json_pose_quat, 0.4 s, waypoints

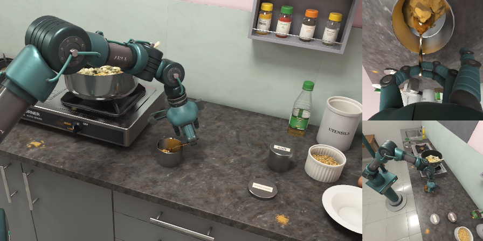R 723 181 73, 30 -18 -94, 26 96 -10, 1, tips 0 -14 129, 35 82 143, 12 5 131, -12 5 131, -35 85 142. Camera 235 -664 749, 39 75 -53, 90 -43 6
{"arm": {"position": [0.723, 0.181, 0.073], "rotation": [0.163, 0.123, 0.976, -0.070], "gripper": 0.001, "thumb": [0.000, -0.014, 0.129], "index": [0.035, 0.082, 0.143], "middle": [0.012, 0.005, 0.131], "ring": [-0.012, 0.005, 0.131], "little": [-0.035, 0.085, 0.142]}}

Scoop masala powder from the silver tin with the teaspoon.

{"arm": {"position": [0.733, 0.197, 0.080], "rotation": [0.209, 0.008, 0.976, -0.053], "gripper": 0.000, "thumb": [0.000, -0.009, 0.126], "middle": [0.012, 0.003, 0.130], "ring": [-0.012, 0.004, 0.131]}}
